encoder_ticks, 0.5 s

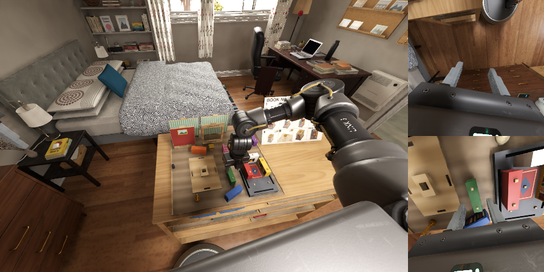R joints 88 36 -116 114 -65 -12 -11, 439 -253 98, 0 0 -100, -6 -100 0, 48. L joints 152 45 -131 118 -79 39 -145, 420 361 462, 0 0 -100, -90 44 0, 59. Torso joints 912. Base. Head -15 47. Camera 128 -20 718, 66 -18 -73, -26 -96 0
3052,2455,725,3344,1305,1910,1923,48,3775,2561,554,3391,1154,2488,404,59,912,0,0,2048,1875,2577

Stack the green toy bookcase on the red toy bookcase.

3043,2450,725,3337,1310,1904,1918,48,3775,2561,554,3390,1154,2487,404,59,912,0,0,2048,1875,2577
